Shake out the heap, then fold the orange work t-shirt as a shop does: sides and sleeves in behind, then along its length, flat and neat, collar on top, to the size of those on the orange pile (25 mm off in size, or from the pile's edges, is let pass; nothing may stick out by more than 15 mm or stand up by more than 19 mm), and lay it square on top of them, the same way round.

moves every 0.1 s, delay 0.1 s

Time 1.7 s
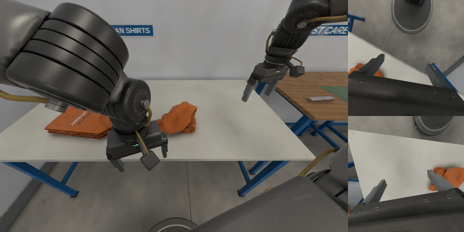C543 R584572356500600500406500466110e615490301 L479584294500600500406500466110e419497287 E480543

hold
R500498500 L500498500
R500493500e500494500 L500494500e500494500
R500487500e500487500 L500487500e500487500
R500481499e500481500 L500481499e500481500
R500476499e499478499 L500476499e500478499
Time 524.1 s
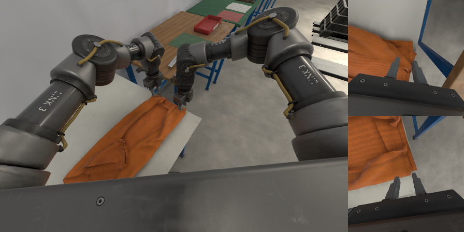C558 R512641354501600500561500579033e564542339 L473641380500600499562500579033e447552328 E495558

L500500500
hold
L500500499
L495499495500499500500
L490497490
L483494484500499499500
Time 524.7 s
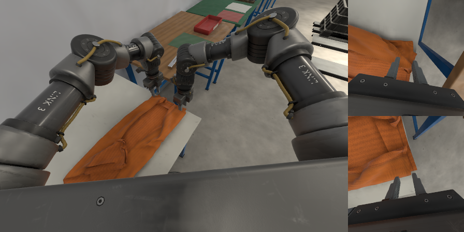C558 R512641354501600500561500579033e563542339 L472641379500600499561501579033e442551328 E495558

L478492478499498498500e451485501
L472490472498498497500
L469490468498498497500
L467491466498497497500
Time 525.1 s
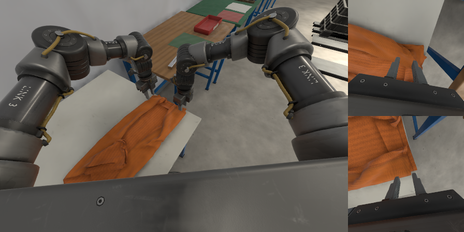C558 R512641354501600500561500579033e564542339 L463638369503600498559500580033e420546327 E495558

L468493466498497497500
L468495465497497497500
L468497465497496497497
L468498465498494497500
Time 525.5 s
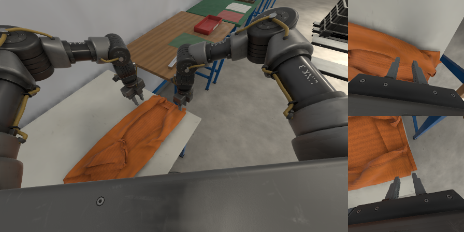C558 R512641354501600500561500579033e564542339 L449635355507600496556499583033e398545321 E495558

L468499465498493497500
L468499465498493497500
L468499465498493497500e459498472
L468499465498493497500e459499469
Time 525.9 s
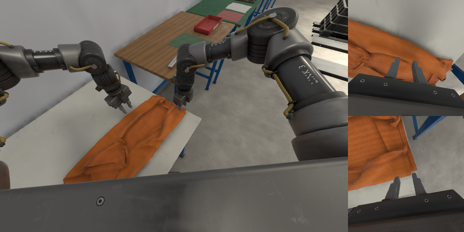C558 R512641354501600500561500579033e564542339 L436634341512599496547498588030e379545310 E495558

L469499465498493497500e461501467
L468499465498493497500
L469499465498492497500
L469500463498492497500
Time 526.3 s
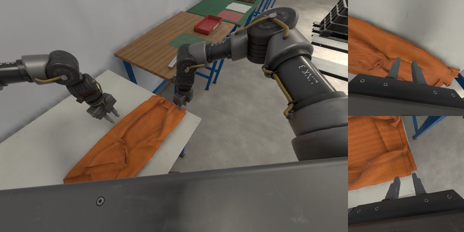C558 R512641354501600500561500579033e564543339 L423634327516599495538498593030e363547295 E495558

L471499463498493497500
L472499463498493497500
L473500463498493497500
L474501462499491497500
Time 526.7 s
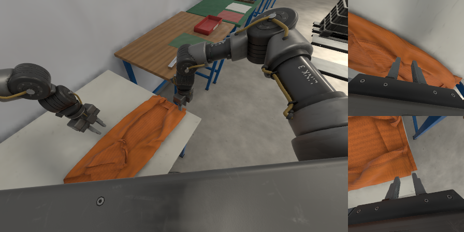C558 R512641354501600500561500579033e564543339 L411634312521598495528499596030e350548276 E495558

L475501462499489498500
L476502461499488499500
L477504460500488499497
L478506460500488499500
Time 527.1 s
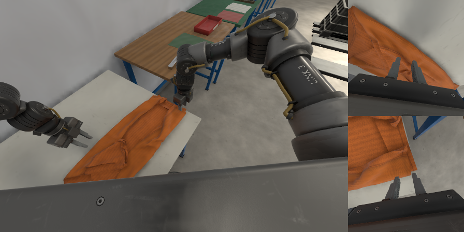C558 R513641354501600500561500579033e564543339 L401635296524597498512499599030e342550253 E495558

L478507460500488499500
L479508459499488499500
L480509460500488499500e501505439
L482509462500489499500e505506441
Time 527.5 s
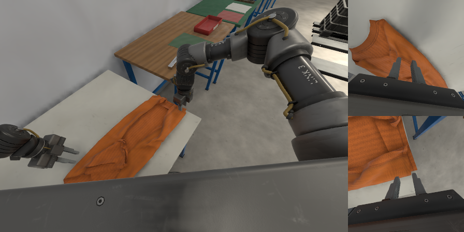C558 R513641354501600500561500579033e564543339 L392638280526597502495499600027e341552228 E495558

L485507467500490499500e507506448
L489505475500493499500
L493504483499495500500
L496503491499497500500
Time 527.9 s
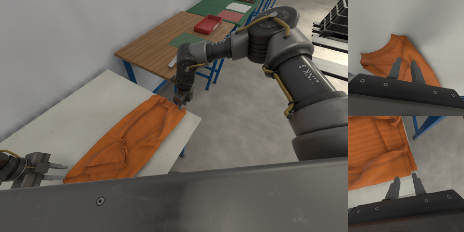C558 R512640354501600500561500579033e564542340 L386640267527596506482499598027e343553211 E495558

hold
hold
hold
L500501500
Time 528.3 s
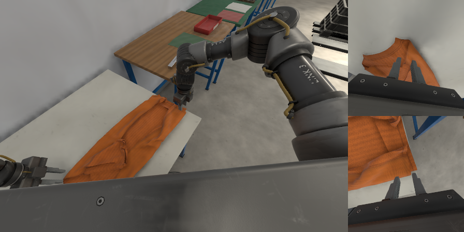C558 R513640354501600500561500579033e564542339 L385641266527596506481500598027e343553210 E495558

L501504501500500501500
L501507501500500502500
L501510501500500503500
L501512501499500503500
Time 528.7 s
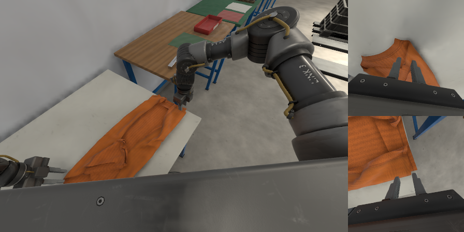C558 R512640354501600500561500579033e564542339 L385643266524597506481499598027e343553212 E495558

L501514501499500503500
L500514501499500503500
L500514500
L500512500500500501500
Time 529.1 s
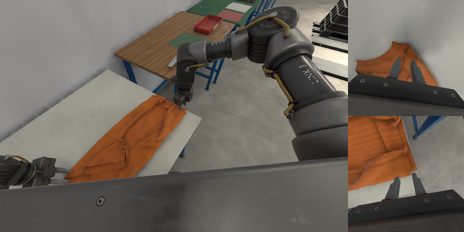C558 R512640354501600500561500579033e564542339 L386649266521598504481500598027e342553218 E495558

L500511499
L500508500
L500506500
hold
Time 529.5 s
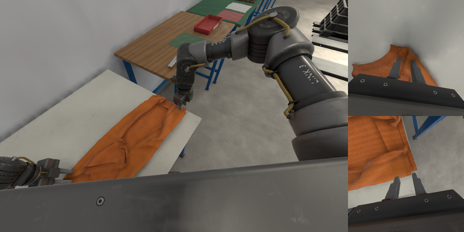C558 R512640354501600500561500579033e564542339 L386653266521598504481500598027e341553220 E495558

L500501500
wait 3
L500500500500500500492
hold
hold
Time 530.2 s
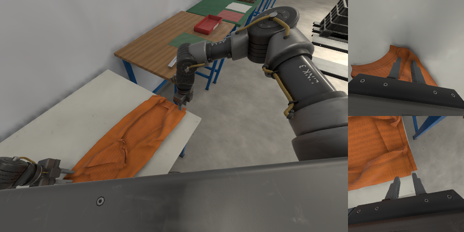C558 R512640354501600500561500579033e564542339 L385653266521598504481500598024e341553220 E495558

hold
hold
hold
L501499500500500500494
hold
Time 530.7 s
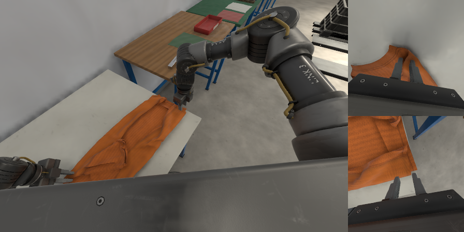C558 R512640354501600500561500579033e564542339 L386653266521598504481500598013e341553220 E495558

L500500500
hold
L500500499500500500495
hold
hold
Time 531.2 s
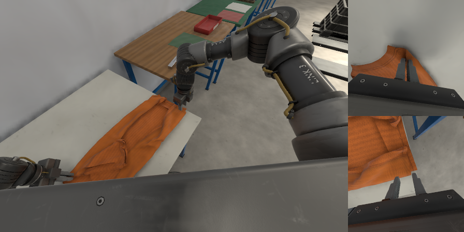C558 R512640354501600500561500579033e564542339 L386653266521598504481500598006e341553220 E495558

hold
L500500500500500500495
hold
hold
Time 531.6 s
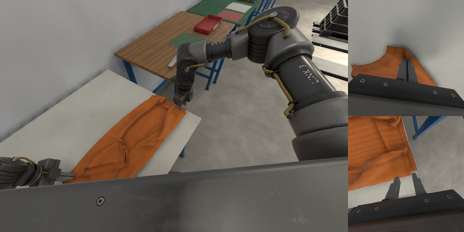C558 R512640354501600500561500579033e564542339 L386653266521598504481500598002e341553220 E495558

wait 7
L500498500
L500496500
L499495501
L498494501499501501500
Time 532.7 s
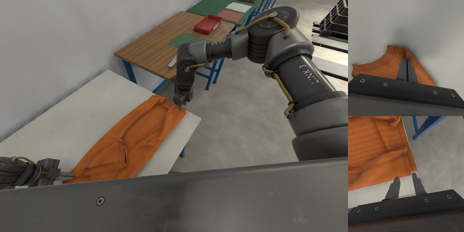C558 R512640354501600500561500579033e564542339 L385652266521598504481500598002e341553219 E495558

L496496502
L495498502500500500500
L493500503
L491500503
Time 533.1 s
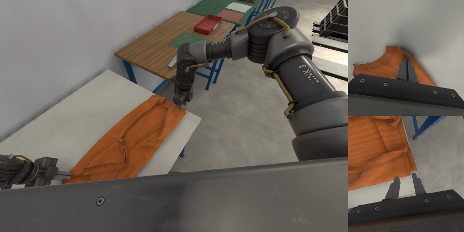C558 R512640354501600500561500579033e564542339 L383651267520598504481500598002e341553219 E495558

L491500504
L492500504
L493500503
L494500502
